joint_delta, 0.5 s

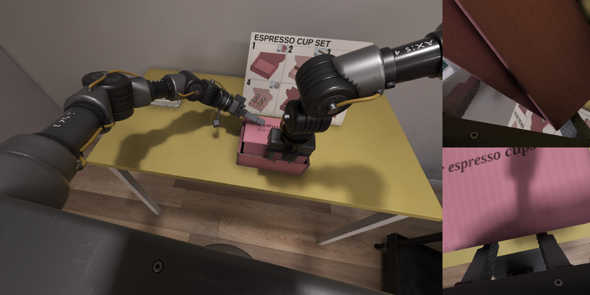R joints 109 10 -118 119 -61 -2 14, 454 -96 98, 13 0 -99, 3 -100 0, 50. L joints 74 21 -97 65 -22 42 -81, 615 -13 80, -8 -93 -37, 75 19 -63, 91. Torso joints 698. Base. Camera 120 16 583, 56 12 -82, 22 -98 0

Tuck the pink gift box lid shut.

R542511510399498668407500 L501499498499497499501499 B500500500
